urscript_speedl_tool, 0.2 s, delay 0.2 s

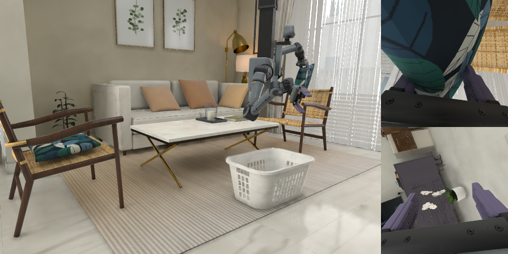R 624 132 1464, 15 46 -88, -8 89 45, 94. L 1205 -82 2874, 50 84 24, -44 1 90, 69. Base. Camera 815, 0 18 98, 100 -1 0

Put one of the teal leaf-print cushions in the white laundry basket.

speedl(in_tool([0.000, 0.000, 0.000, 0.00, 0.00, 0.00]), a=5) # right
rq_move(0) # right
speedl(in_tool([0.000, 0.000, 0.000, 0.00, 0.00, 0.00]), a=5) # left
rq_move(90) # left
set_base([-0.082, -0.296, -0.08])
